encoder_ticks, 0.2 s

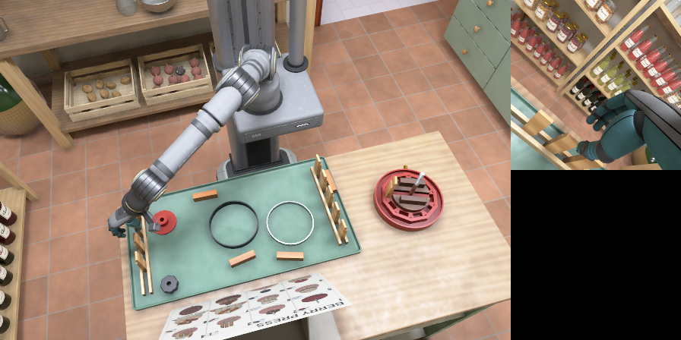R joints 19 55 -44 62 7 47 49, 452 -452 155, -1 1 -100, -5 -100 -1, 25, tips 12 21 105, 20 58 106, 5 58 106. Torso joints 586. Base. Camera 943 -174 1128, -51 8 -85, 23 97 -5
2263,2672,1553,2758,2132,2588,2604,25,12,21,105,20,58,106,5,58,106,586,0,0,2048

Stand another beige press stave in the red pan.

2269,2713,1566,2779,2142,2526,2616,25,13,21,105,20,58,106,5,59,106,586,0,0,2048
